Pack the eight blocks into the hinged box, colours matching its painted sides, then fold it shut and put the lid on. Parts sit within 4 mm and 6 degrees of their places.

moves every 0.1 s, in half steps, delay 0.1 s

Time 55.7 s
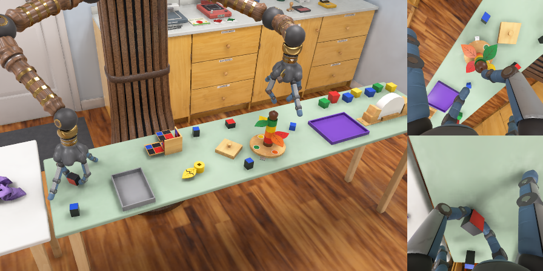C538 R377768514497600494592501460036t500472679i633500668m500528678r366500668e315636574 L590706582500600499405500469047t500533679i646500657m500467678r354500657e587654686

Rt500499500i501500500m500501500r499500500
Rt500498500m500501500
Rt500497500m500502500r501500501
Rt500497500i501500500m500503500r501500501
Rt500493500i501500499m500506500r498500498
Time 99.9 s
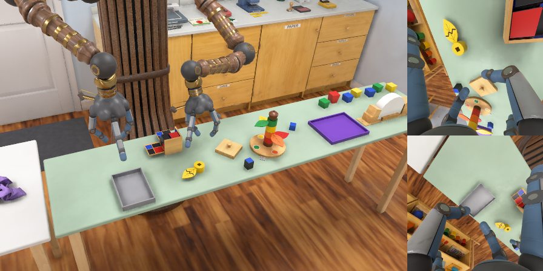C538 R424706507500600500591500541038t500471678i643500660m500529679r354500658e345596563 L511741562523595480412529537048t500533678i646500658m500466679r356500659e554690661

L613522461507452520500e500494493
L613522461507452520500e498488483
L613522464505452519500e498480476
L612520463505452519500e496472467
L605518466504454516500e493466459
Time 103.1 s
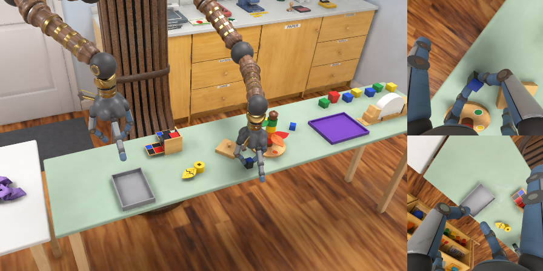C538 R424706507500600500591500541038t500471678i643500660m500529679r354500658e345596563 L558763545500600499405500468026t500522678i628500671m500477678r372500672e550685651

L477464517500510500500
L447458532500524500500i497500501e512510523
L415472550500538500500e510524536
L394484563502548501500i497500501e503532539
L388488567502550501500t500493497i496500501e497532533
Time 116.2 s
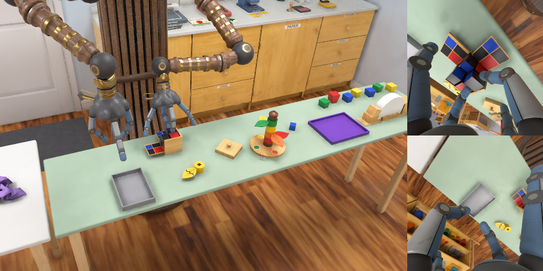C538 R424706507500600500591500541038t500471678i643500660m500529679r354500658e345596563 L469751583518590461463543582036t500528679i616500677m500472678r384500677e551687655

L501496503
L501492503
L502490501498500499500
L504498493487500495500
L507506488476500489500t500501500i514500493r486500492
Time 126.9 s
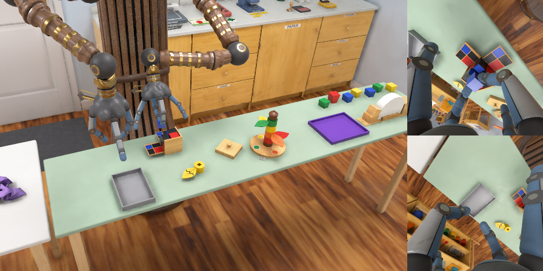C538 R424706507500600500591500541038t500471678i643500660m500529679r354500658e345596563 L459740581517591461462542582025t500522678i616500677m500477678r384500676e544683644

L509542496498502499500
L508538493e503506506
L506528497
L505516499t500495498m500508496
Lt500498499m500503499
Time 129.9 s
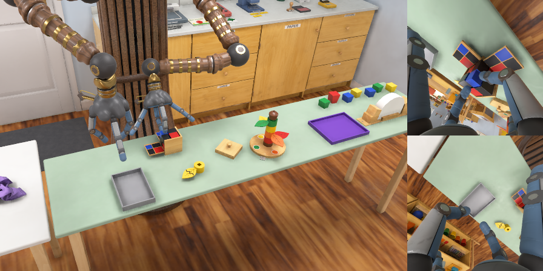C538 R424706507500600500591500541038t500471678i643500660m500529679r354500658e345596563 L461750581521583449469556577033t500526679i642500661m500473679r354500657e545685648

L490522598486540496500t500499500i503500497m500502500r501500500e548478528
L492540565490532497500m500501500e534486522
L496540530496520500500r499500499e518492513
L498522511500510500500i503500497
Li503500497r499500500
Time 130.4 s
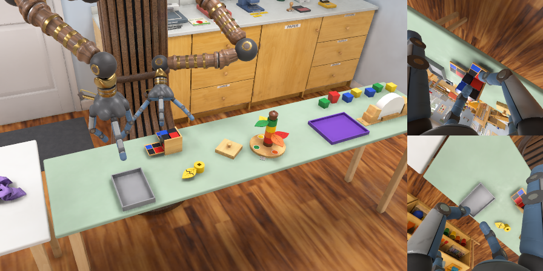C538 R424706507500600500591500541038t500471678i643500660m500529679r354500658e345596563 L458756600506576436494564576028t500524679i641500662m500476679r355500658e555682653

L502498501500500500500
Li503500497
Li506500494
L502510501
L501530498500498500500
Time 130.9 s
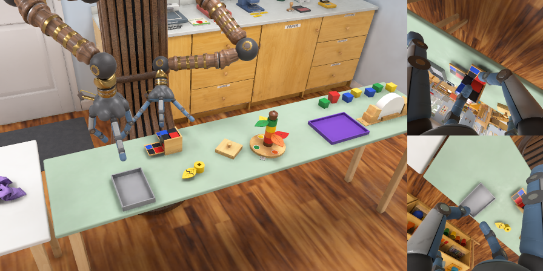C538 R424706507500600500591500541038t500471678i643500660m500529679r354500658e345596563 L458757600505577436495564576028t500524679i639500664m500476679r354500657e555681654

L501538498
L500532500
L503520499
L506508494e504494498
L507496492e506488494
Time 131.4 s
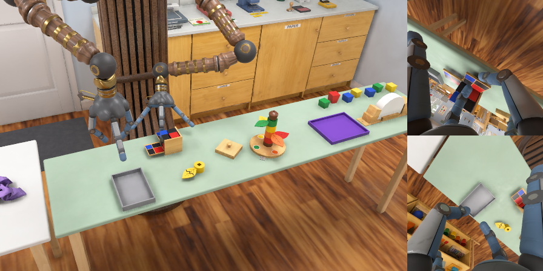C538 R424706507500600500591500541038t500471678i643500660m500529679r354500658e345596563 L458765599506577436494564576028t500524679i640500663m500476679r354500657e554685655

L505488496e505490496
L503480499e506490497
L503476499e506488497
L503474495e507486495
L504470493e507484495
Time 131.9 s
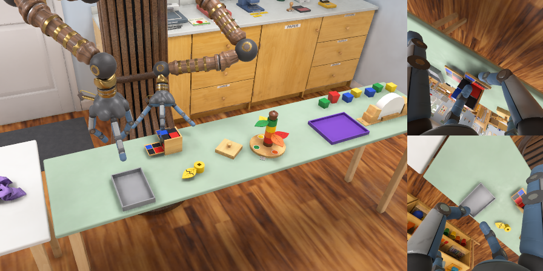C538 R424706507500600500591500541038t500471678i643500660m500529679r354500658e345596563 L459761598505577436494564577028t500524679i640500663m500476679r354500657e555682654

L507468488e510482494
L511470481e510480494
L514474476e512478495
L513476473e512478495
L514480471e510480494
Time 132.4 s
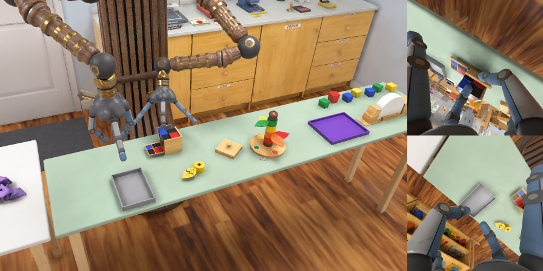C538 R424706507500600500591500541038t500471678i643500660m500529679r354500658e345596563 L461754593505577436494564577028t500524679i640500663m500476679r354500657e558677653

L514484471e510480494
L514490476e509484496
L513492477e508486498
L512496479e505488499
L510498483e504492500
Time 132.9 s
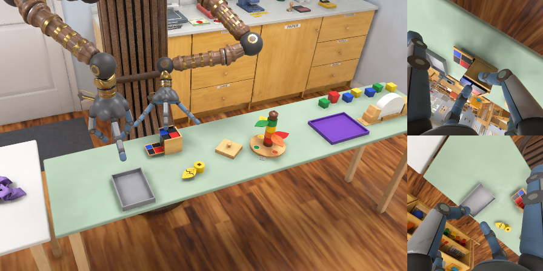C538 R424706507500600500591500541038t500471678i643500660m500529679r354500658e345596563 L465750585505577436494564577028t500524679i640500663m500476679r354500657e560673651

L506500490e503496499
Le503498499
L502498501
hold
Lt500499500
L492496507499496502500
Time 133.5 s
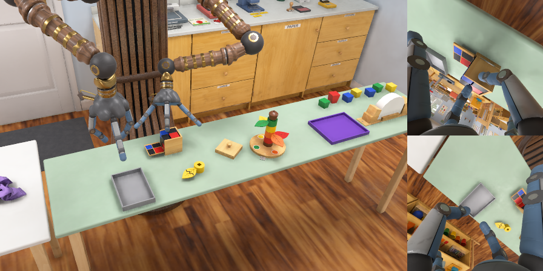C538 R424706507500600500591500541038t500471678i643500660m500529679r354500658e345596563 L466750582505577436494564577028t500524679i640500663m500476679r354500657e560672651

L474488517499490502500t500499499
L451488513500478500500e435546469
L429496496498460499500e387570451
L420504475498450499500e357580447
L432506449498444499500t500500501e352566452
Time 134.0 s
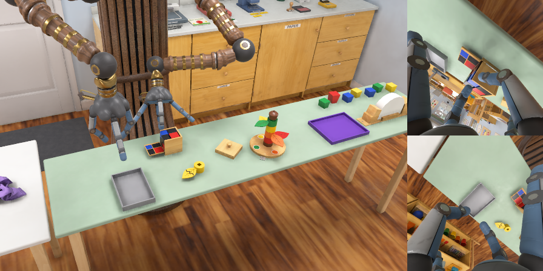C538 R424706507500600500591500541038t500471678i643500660m500529679r354500658e345596563 L456748583516577438480564574027t500523678i640500663m500476679r354500657e546682645

L450504427498442499500e357554464
L465506417500444500500
L476510414500448500500
L483520433497458501500
L490536462496470500500
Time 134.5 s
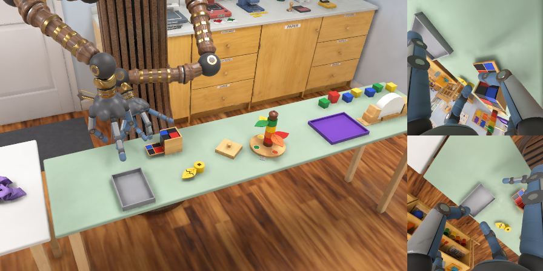C538 R424706507500600500591500541038t500471678i643500660m500529679r354500658e345596563 L444751563546577456445564554027t500523679i640500663m500476679r354500657e508694634

L496530486496484500500
L501510498
hold
L502498501499500502500
hold
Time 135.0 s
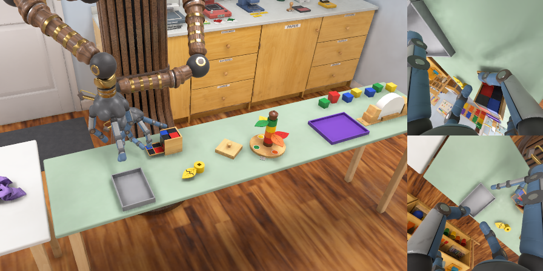C538 R424706507500600500591500541038t500471678i643500660m500529679r354500658e345596563 L443756558552576462438565544027t500523679i640500663m500476679r354500657e499695633

hold
L501514503e499498497
L503534506
L505538507
L504532505
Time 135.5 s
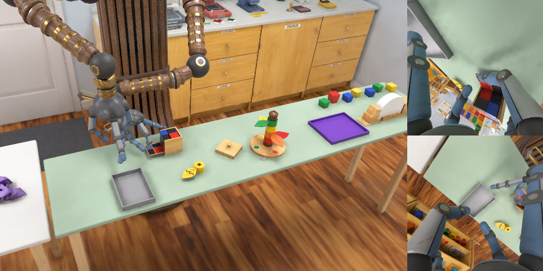C538 R424706507500600500591500541038t500471678i643500660m500529679r354500658e345596563 L443760559552577463438564544027t500523679i640500663m500476679r354500657e498696633

L506518506
L509506508
L509494505
L507486504t500501500
L505480503
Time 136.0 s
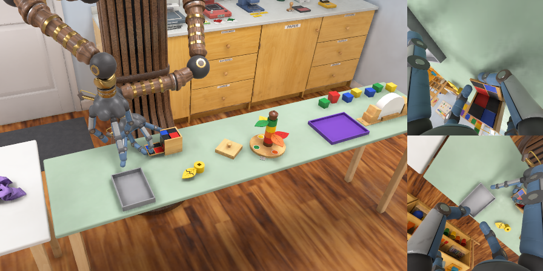C538 R424706507500600500591500541038t500471678i643500660m500529679r354500658e345596563 L445765559552577463438564544027t500523679i640500663m500476679r354500657e499698635

L506476506
L508472507t500500499e511488493
L512468507
L518468508
L523472513
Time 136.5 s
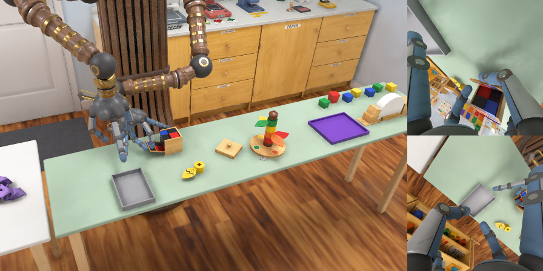C538 R424706507500600500591500541038t500471678i643500660m500529679r354500658e345596563 L447758560552577462437564544028t500524679i640500663m500476679r354500657e503696635

L528474516
L532476516
L532480516e529494505
L530486515
L529490514
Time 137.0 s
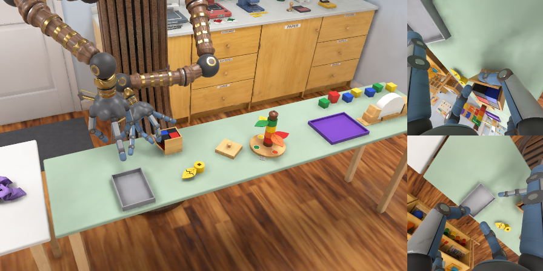C538 R424706507500600500591500541038t500471678i643500660m500529679r354500658e345596563 L454752564552577462437564544028t500524678i640500663m500476679r354500657e511696637

L526494515
L523496513
L519498511
L512500507
hold
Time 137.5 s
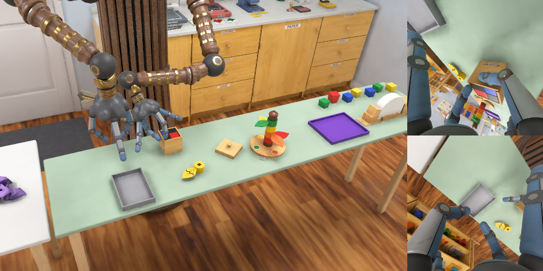C538 R424706507500600500591500541038t500471678i643500660m500529679r354500658e345596563 L461750567552577462437564544028t500524678i640500663m500476679r354500657e517697640

Lt500500501
hold
Lt500501501m500498500
L494482499t500506500m500494500
L482458494501500503500t500507500e489480475
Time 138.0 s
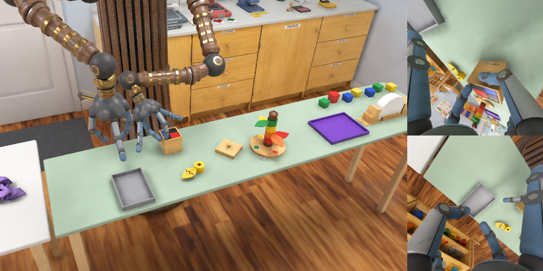C538 R424706507500600500591500541038t500471678i643500660m500529679r354500658e345596563 L461750567552577463437564544028t500524679i640500663m500476679r354500657e517697640

L500434496507500508500t500505500m500496500e518454464
L535420499512498516500t500501500e559432470
L578448506513496521500e600424491
L610492510515496522500e628420514
L628518514517496523500e633430538
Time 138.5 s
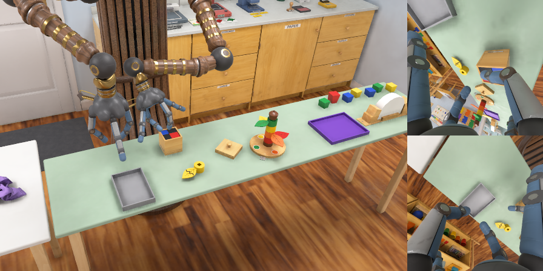C538 R424706507500600500591500541038t500471678i643500660m500529679r354500658e345596563 L467736566544584468431554547039t500530679i640500663m500471679r354500657e529684635

L630524515518494524500e618462564
L627526516517494526500e598494582
L626526513517496526500e581506588
L626526513517496523500e568506583
L628526514517496523500e555502576
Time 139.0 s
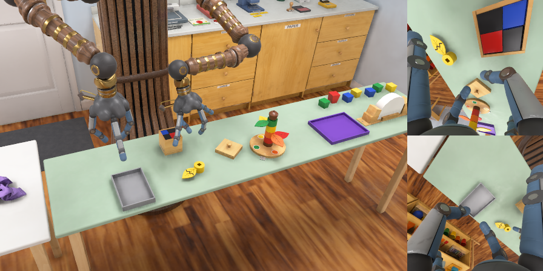C538 R424706507500600500591500541038t500471678i643500660m500529679r354500658e345596563 L501743570524596483419530551039t500530679i640500663m500471679r354500657e559675653

L626526513517496523500e544502567
L623524511515496522500e535500555
L601520512512496519500e524500539
L576514509508496514500e513498521
L543508506505498507500
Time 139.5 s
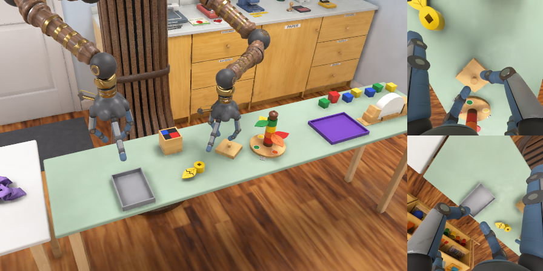C538 R424706507500600500591500541038t500471678i643500660m500529679r354500658e344596563 L533751573503600498414504551039t500530679i640500663m500471679r354500657e571676671

L514502504
hold
hold
hold
hold
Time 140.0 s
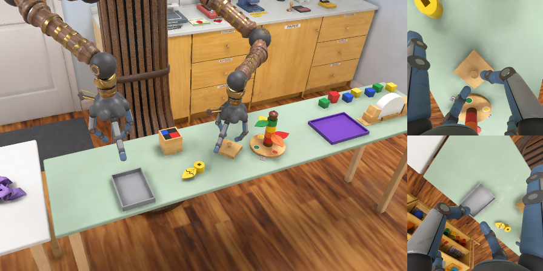C538 R424706507500600500591500541038t500471678i643500660m500529679r354500658e345596563 L538752574500600500414500550039t500530679i640500663m500471679r354500657e572676673

L498520499t500495500m500504500
L498540499t500497499i505500495m500504499r501500501
L497546501t500494497i502500498m500508496r504500503
L499540502498500499500t500496500i506500495m500504500r500500499
L499522502t500493501m500507501r499500499
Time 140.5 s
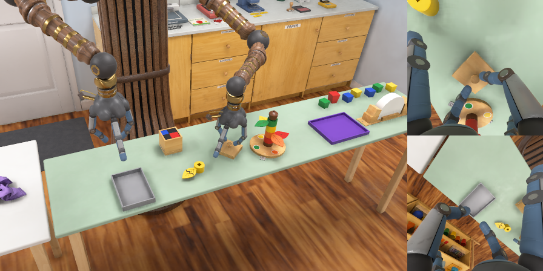C538 R424706507500600500591500541038t500471678i643500660m500529679r354500658e345596563 L538759573500600501413500550031t500526678i640500663m500475678r355500659e570679672

Lt500502501m500498501e499498495
Lt500496498i501500499m500506497r503500503
Lt500494497i493500505m500509496r507500506
Li491500507r508500506
Li492500506r508500506
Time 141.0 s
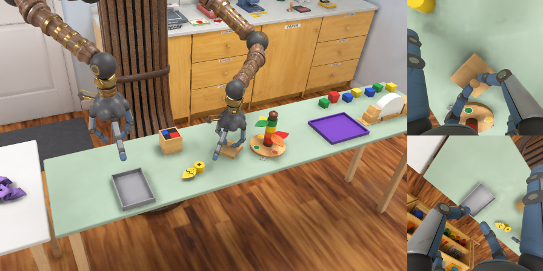C538 R424706507500600500591500541038t500471678i643500660m500529679r354500658e345596563 L538762573500600500414500550021t500521678i643500660m500480677r357500660e570680673

L497494501t500495498i492500506r508500506
L486472501500502500500i492500505r508500505
L467444502500508500500i492500505m500508496r508500505
L432434502500516500500i492500505r508500505e497476468
L401436503500524500500i492500505r508500505e491474456
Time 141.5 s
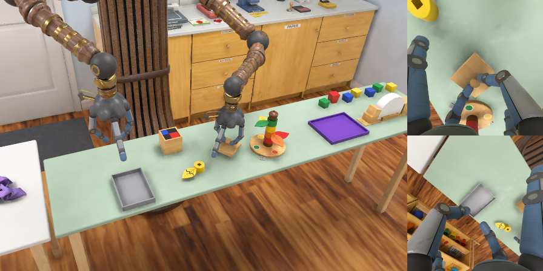C538 R424706507500600500591500541038t500471678i643500660m500529679r354500658e345596563 L534756573500600500415500553020t500520678i630500670m500481678r370500669e570678671

L387438504500528500500i491500505r508500505e480480447
L385438503502528501500i493500504r509500504e474478441
L386440501502528501500e470476436
L388440502502528501500i496500502r505500502e465476433
L388438502500528500500e460476433
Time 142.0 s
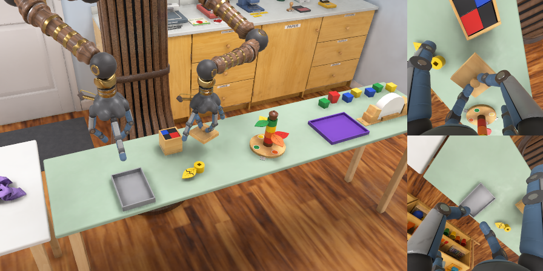C538 R424706507500600500591500541038t500471678i643500660m500529679r354500658e345596563 L504739573501600500431501572020t500520678i619500676m500481678r382500676e566671658

L387444504499528502500e454476432
L390466503501528503500e447482435
L397494503502530501500e445494443
L434530503500524500500e458512469
L475552504499514502500e480522495
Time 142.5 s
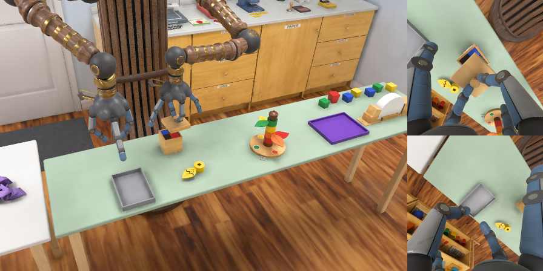C538 R424706507500600500591500541038t500471678i643500660m500529679r354500658e345596563 L474728573501600500453500589020t500520678i617500677m500481678r384500676e553666640

L498538503
hold
hold
hold
L499512502
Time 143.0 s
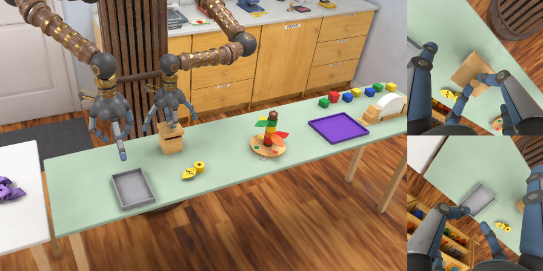C538 R425706507500600500591500541038t500471678i643500660m500529679r354500658e345596563 L470736573500600500459500591020t500520678i617500677m500481678r384500676e551669640

L497526501499500497500
L498528503
L500520504
L502518504
L502516504
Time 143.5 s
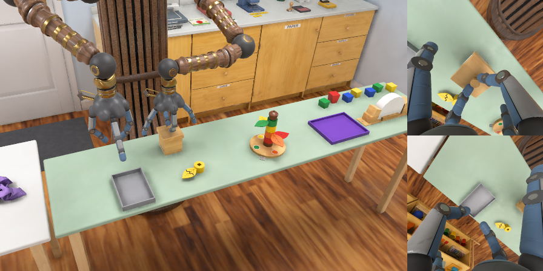C538 R424706507500600500591500541038t500471678i643500660m500529679r354500658e345596563 L470741573501600500459501591020t500520678i617500677m500481678r384500676e549672640

L501508503
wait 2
Lt500497499m500504498
Lt500501500m501500500
Lm500499500
Lt500502500m500498500
Lt500502500m500498500
Lt500503500m500497500
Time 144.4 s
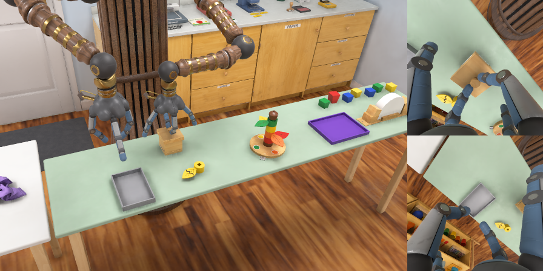C538 R424706507500600500591500541038t500471678i643500660m500529679r354500658e345596563 L470744573501600500459501591023t500522679i617500677m500479678r384500676e549673641

Lt500508500i512500493m500491500r488500494
Lt500511500i517500490m500487501r483500491
Li523500485r483500490
Li518500487r484500489
Li512500491r486500490
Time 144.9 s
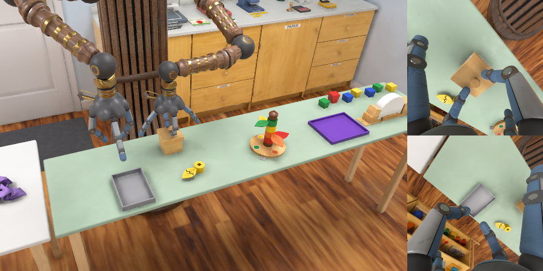C538 R424706507500600500591500541038t500471678i643500660m500529679r354500658e345596563 L470744573501600500459501591047t500534679i635500666m500467679r368500668e549673641

Li507500494r489500492
Li504500497r494500495
hold
L501484503r499500499
L500460504r496500497e503478490
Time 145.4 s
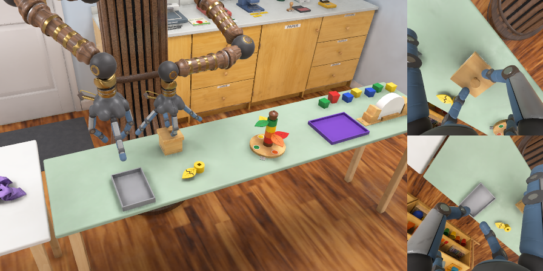C538 R424706507500600500591500541038t500471678i643500660m500529679r354500658e345596563 L470743573501600500459501591049t500534679i646500658m500466679r357500660e549673641

L497440512e507470488
L493432524r498500498e508474491
L483428541e508478493
L475424559e509470492
L474432566e512452486
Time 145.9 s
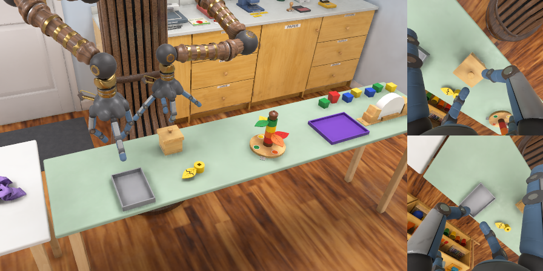C538 R424706507500600500591500541038t500471678i643500660m500529679r354500658e345596563 L467726580501600499459501591049t500534679i646500658m500466679r354500657e552667639

L479446552e511452485
L487468534e503474490
L495488516
hold
hold
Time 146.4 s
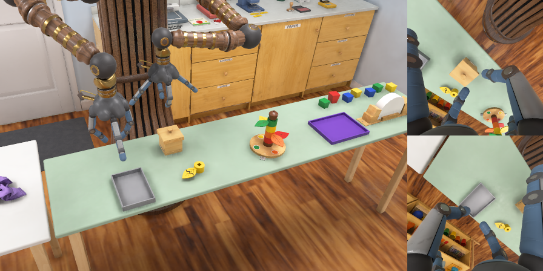C538 R424706507500600500591500541038t500471678i643500660m500529679r354500658e345596563 L463716589501600499459501591049t500534679i646500658m500466679r354500657e554658637

hold
hold
hold
hold
L501498503
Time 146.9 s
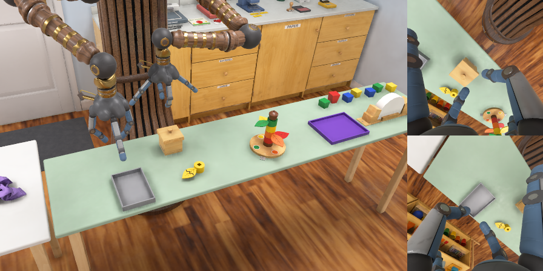C538 R424706507500600500591500541038t500471678i643500660m500529679r354500658e345596563 L463716589501600500459501591049t500534679i646500658m500466679r354500657e554658637

hold
hold
hold
hold
hold
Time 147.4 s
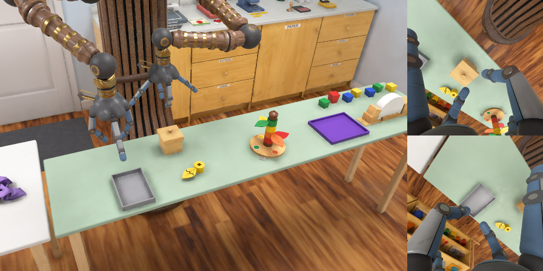C538 R424706507500600500591500541038t500471678i643500660m500529679r354500658e345596563 L463716589501600500459501591049t500534679i646500658m500466679r354500657e554658637

done
